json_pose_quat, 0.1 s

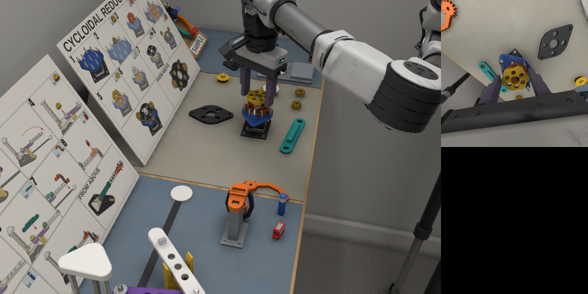R 610 113 98, -1 0 -100, 92 -39 -1, 56. Camera 399 1013 697, 24 -74 -63, -95 -32 2
{"arm": {"position": [0.610, 0.113, 0.098], "rotation": [0.001, -0.835, -0.551, 0.004], "gripper": 0.056}}

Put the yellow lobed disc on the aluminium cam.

{"arm": {"position": [0.610, 0.113, 0.096], "gripper": 0.046}}
